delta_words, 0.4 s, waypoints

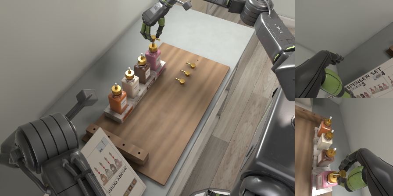R 20 710 892, -1 100 0, -90 -1 -44, 17, tips 15 30 124, 24 61 125, 7 64 125, -10 43 56, -22 42 51. L -215 509 244, 0 100 0, 86 0 -51, 96, tips 15 12 123, 21 -106 124, 4 -106 125, -13 -107 122, -28 -104 102. Base. Camera 920, -1 78 63, 100 1 0

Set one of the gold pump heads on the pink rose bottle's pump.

R down 10 tipaway 0 close 15t501515496i499494498m499493497r500499500l500500500 L right 0 tipaway 0t500500500 B500499500
